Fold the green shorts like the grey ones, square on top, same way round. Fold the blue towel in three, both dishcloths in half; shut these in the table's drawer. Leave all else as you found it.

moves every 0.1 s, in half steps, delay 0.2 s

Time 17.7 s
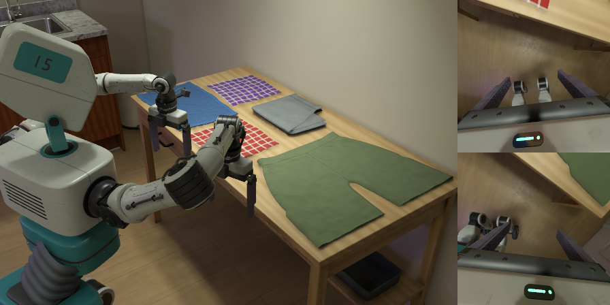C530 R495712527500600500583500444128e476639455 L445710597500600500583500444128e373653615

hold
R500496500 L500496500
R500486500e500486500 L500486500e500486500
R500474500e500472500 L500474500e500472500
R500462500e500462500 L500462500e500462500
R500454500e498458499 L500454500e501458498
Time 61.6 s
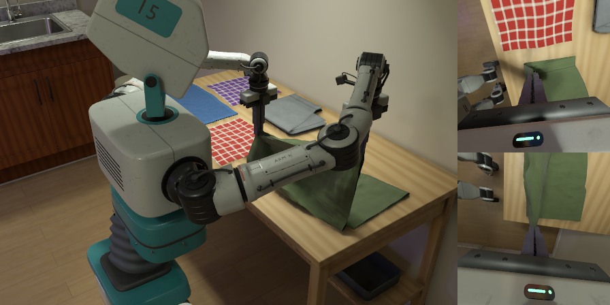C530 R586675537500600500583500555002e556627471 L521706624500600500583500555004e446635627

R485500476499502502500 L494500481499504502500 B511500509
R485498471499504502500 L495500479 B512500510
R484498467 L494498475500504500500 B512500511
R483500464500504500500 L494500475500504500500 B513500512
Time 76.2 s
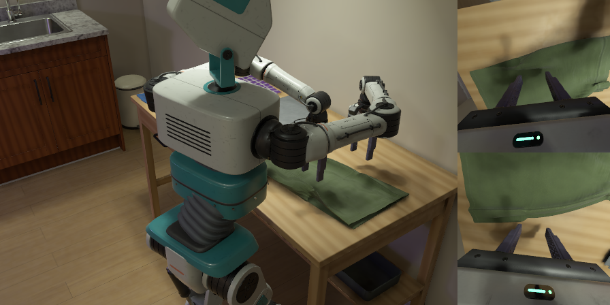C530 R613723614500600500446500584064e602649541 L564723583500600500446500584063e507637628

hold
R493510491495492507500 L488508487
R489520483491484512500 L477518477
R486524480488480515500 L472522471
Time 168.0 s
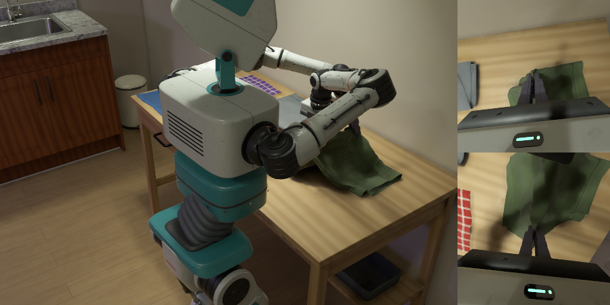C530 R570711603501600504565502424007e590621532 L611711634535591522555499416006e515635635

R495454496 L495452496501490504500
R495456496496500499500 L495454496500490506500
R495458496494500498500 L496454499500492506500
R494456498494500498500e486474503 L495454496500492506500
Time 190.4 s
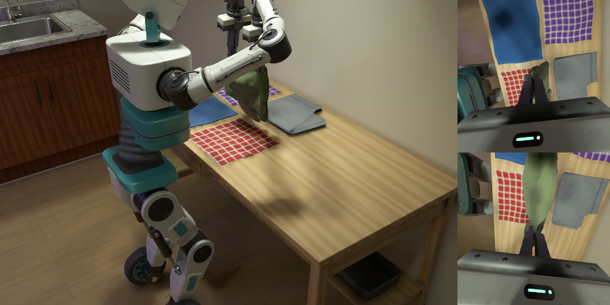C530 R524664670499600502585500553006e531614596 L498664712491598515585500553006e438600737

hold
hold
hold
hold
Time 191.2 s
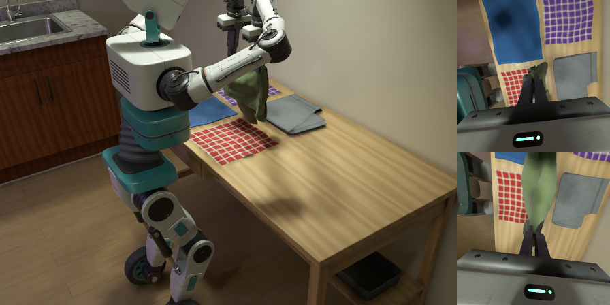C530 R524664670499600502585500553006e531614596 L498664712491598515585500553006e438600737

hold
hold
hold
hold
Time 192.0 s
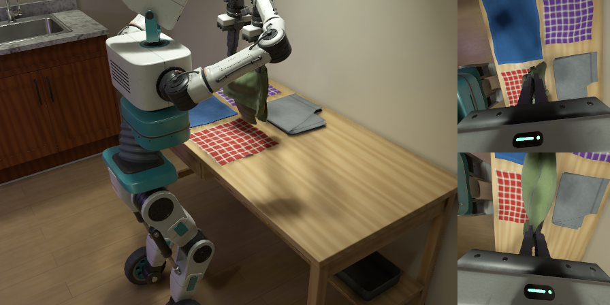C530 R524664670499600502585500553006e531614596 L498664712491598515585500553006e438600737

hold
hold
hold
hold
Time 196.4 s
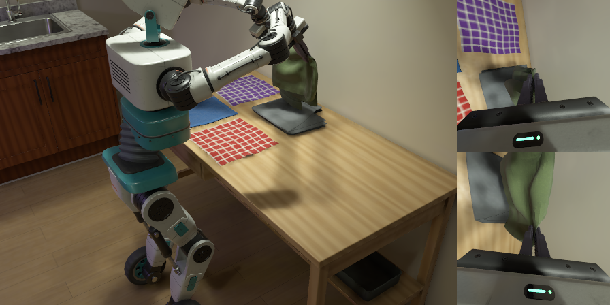C530 R576666705551579535566438543006e531620608 L548666747542577548566438543006e448608735

R528504517508500490500 L528504517506500489500
R521504514505500493500 L521504514505500493500
R517504511504500495500 L517504512504500495500
R517506511504500495500 L517506511502500494500
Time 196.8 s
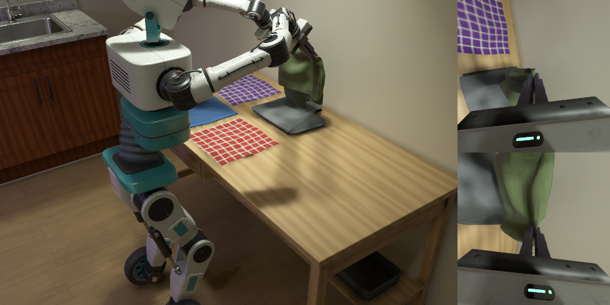C530 R583667710558572539560430539006e532623609 L556667751548571552560430539006e451611734

R517506511505500493500 L517506511502500494500
R517504512505500493500 L517506511504500495500
R517504511504500495500e498502506 L517506511504500495500
R517506511502500494500 L517506511504500495500
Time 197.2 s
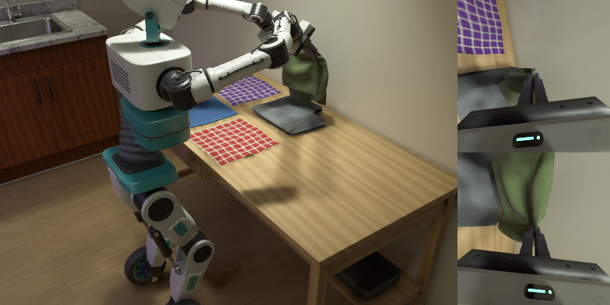C530 R587669713560568541558427537006e532625611 L560668754551568553558427538006e452613733

R517506511502500494500 L517504512504500495500
R516504510504500495500 L516504510504500495500
R511502506 L511502506
L504500501501500498500
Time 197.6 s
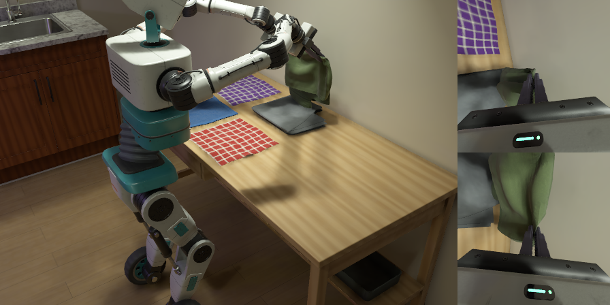C530 R591670715563565543555424536006e532627613 L564670757553564556555424535006e455616732

hold
hold
hold
hold
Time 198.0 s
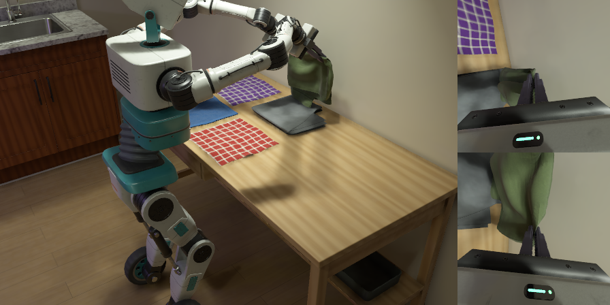C530 R592670716563564543554423535006e532627614 L565670757554563556554423535006e455616732

hold
R501496498
hold
R500498500
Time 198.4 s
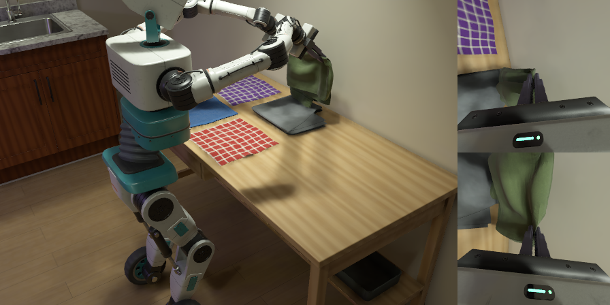C530 R592670716563564543554423535006e532627614 L565670757554563556554423535006e455616732

hold
hold
hold
hold
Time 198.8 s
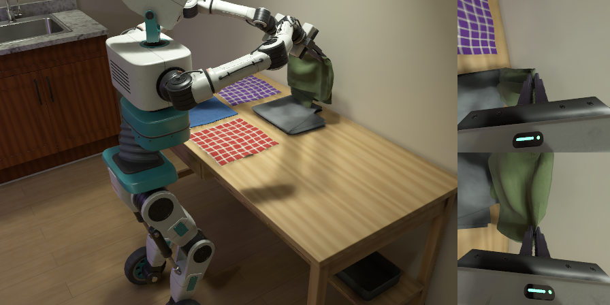C530 R592670716563564543554423535006e532627614 L565670757554563556554423535006e455616732

hold
hold
hold
hold
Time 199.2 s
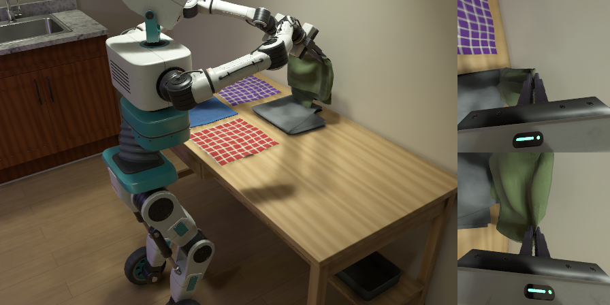C530 R592670716563564543554423535006e532627614 L565670757554563556554423535006e455616732

hold
hold
hold
hold
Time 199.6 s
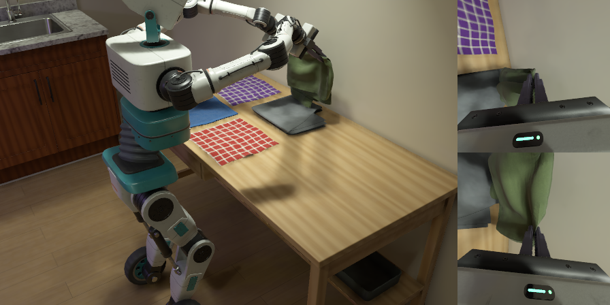C530 R592670716563564543554423535006e532627614 L565670757554563556554423535006e455616732

hold
hold
hold
hold
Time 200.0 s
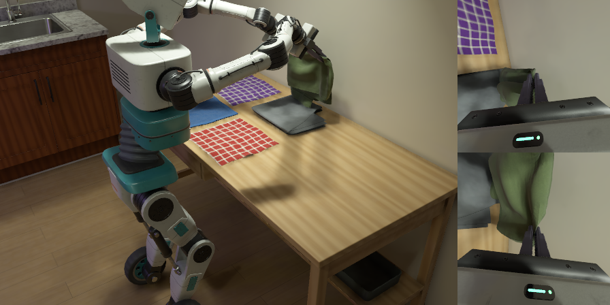C530 R592670716563564543554423535006e532627614 L565670757554563556554423535006e455616732

hold
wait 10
R509498505501500496500 L507498505501500496500
R516496510502500494500 L516496510504500495500
R519498513504500495500 L521498514504500495500
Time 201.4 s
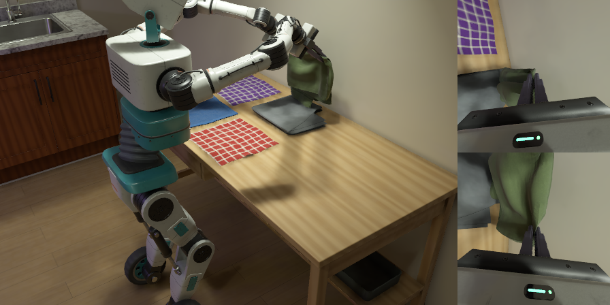C530 R592670716563564543554423535006e532627614 L565670757554563556554423535006e455616732

R521496514504500495500 L521496514504500495500
R521496512505500493500 L519496511504500495500
R519496511505500493500 L519496511504500495500
R519496511505500493500 L519496513505500493500
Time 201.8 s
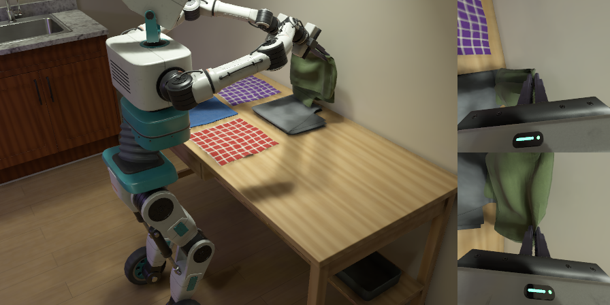C530 R596669719566561545551421533006e531629616 L569670760556560558551421533006e457619731

R519496513504500495500 L519496513505500493500
R519496513504500495500 L519498511502500494500
R519496511505500493500 L521496512502500494500
R519496511505500493500 L519496513505500493500
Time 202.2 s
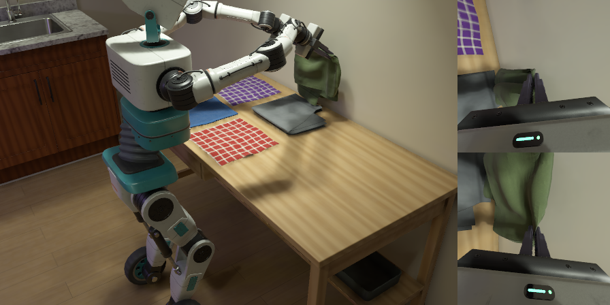C530 R601669722568557546548418531006e530631619 L573669763558556559548418531006e459621729

R517498512502500494500 L517498511
R512502509501500496500 L512504509503500497500
R503510503 L504510501
R500514500 L500514500
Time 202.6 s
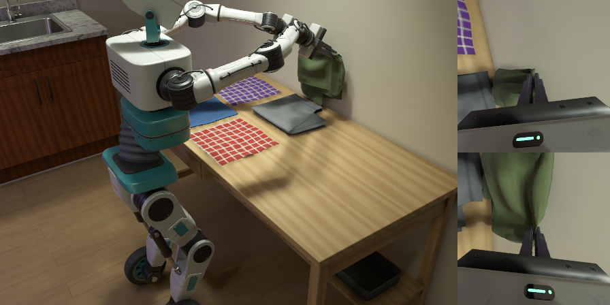C530 R605669724570553547545415529006e529633622 L578669766560553560545416529006e462625727

R501516498 L500514500
R501516498 L500516500
R498516499 L499518497
R493518495e503496492 L493520495
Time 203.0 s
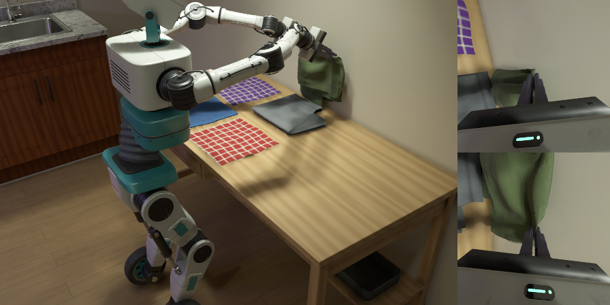C530 R605672724570553548545415529006e529635622 L578672766560552561544415529006e463626727

R488520493e505496487 L487520495
R486518491 L484520492
R486520491 L484518490e489502517
R486520491 L486518491
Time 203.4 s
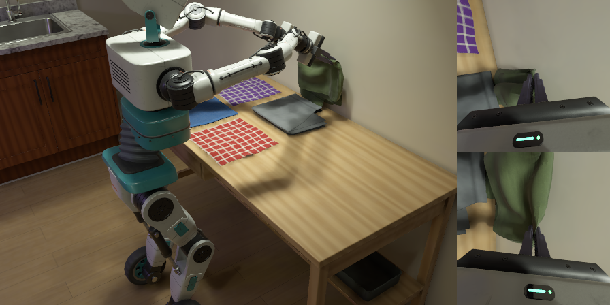C530 R603677723570553548544415529006e531635620 L576677765560552561544415529006e461627729

R486520491 L486520491
R485522488 L484522490
R484522490 L484522490
R484522490 L484522490
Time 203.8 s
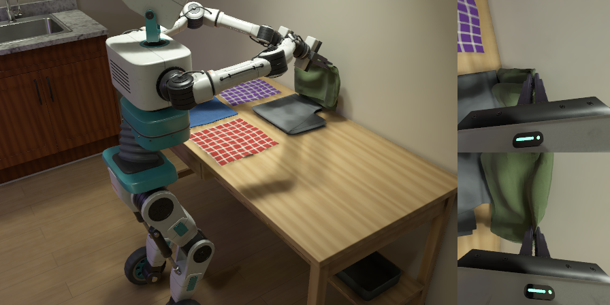C530 R600681721570553548544415529006e532636618 L573681763560552561544415529006e460627731

R484522490 L483522489
R483522489 L483522489
R483520489 L483522489
R481522487 L481524489
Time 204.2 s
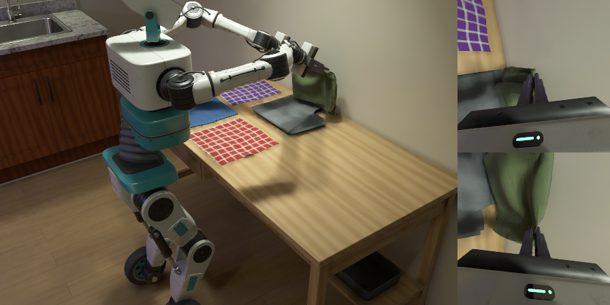C530 R597686719570553548544415529006e533637615 L569686760560552561544415529006e459627733

R481522489 L481522489
R488514491 L488512491
R495504496 L495504496
hold
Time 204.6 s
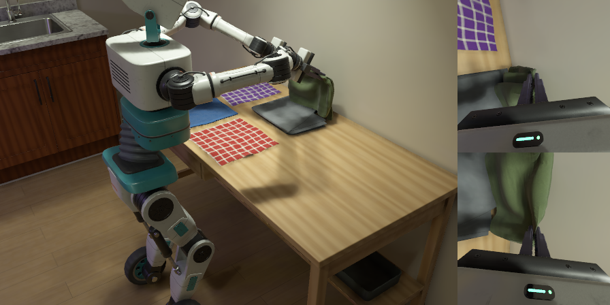C530 R593691717570553548545415529006e534639612 L566691758560552561544415529006e458627735

hold
hold
R491508495 L491508495
R481518489 L481518487
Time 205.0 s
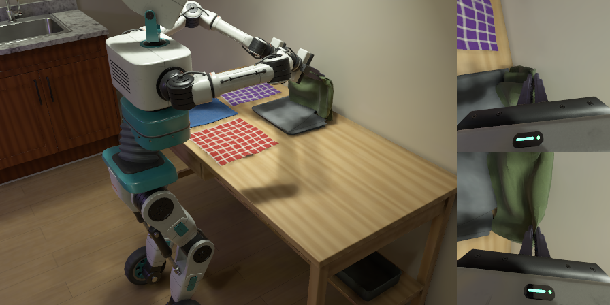C530 R592691716570553548545415529006e535639611 L565691758560552561544415529006e458627735

R476524485 L476524485
R478524485 L478524485
R479524486e503506491 L477524487
R479526486e503506492 L478526485
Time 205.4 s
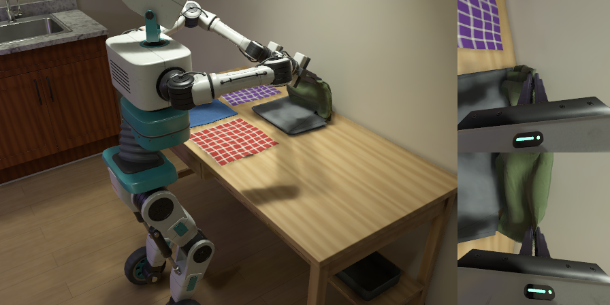C530 R589695714570553548544415529006e535640609 L561695755560552561544415529006e457627736

R478526485e503508486 L479526488
R478526485e503510486 L479526486
R479524486 L479524486
R479524486 L478524485e499500502
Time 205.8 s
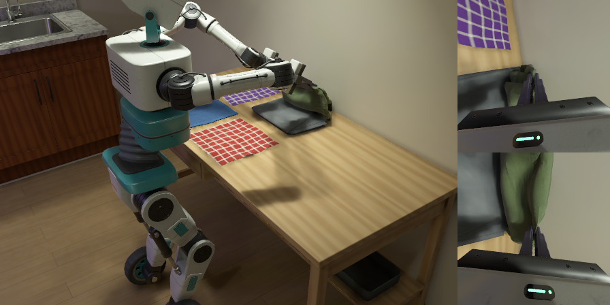C530 R584701711570553548544415529006e536642607 L557701752560552561544415529006e456628738

R477526487 L478526485e499500502
R479526486 L478526485
R479524486 L479524488
R481522489 L481522489
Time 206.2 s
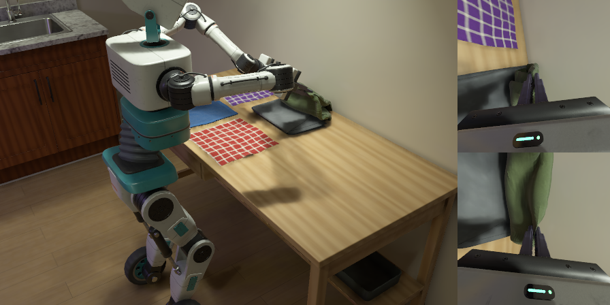C530 R579706708570553548544415529006e537644605 L552706749560552560544415529006e456629738

R481522489 L481522489
R481522489 L481522489
R481522487 L481522489
R479522486 L481522487
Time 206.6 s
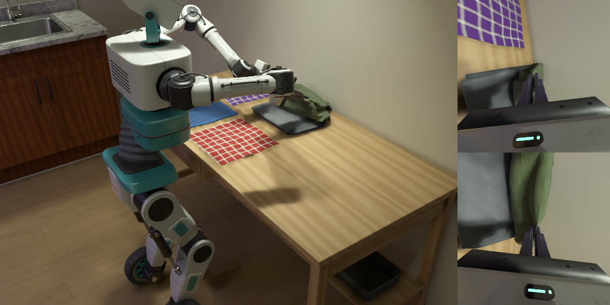C530 R575711705570553548545415529006e537647604 L548711746560552560544415529006e456631739

R481522487 L481522487
R481522489 L479522486
R481522489 L481522489
R481522489 L481522489
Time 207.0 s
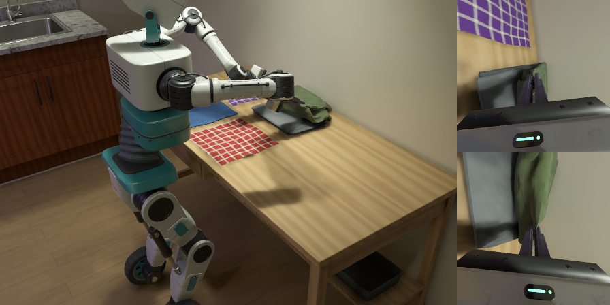C530 R571716702570553548544415529006e537650602 L544716744560552561544415529006e457634739

R483520488 L483520489
R483518489 L483518489
R482516491 L483516489
R484516490e499504502 L484516490
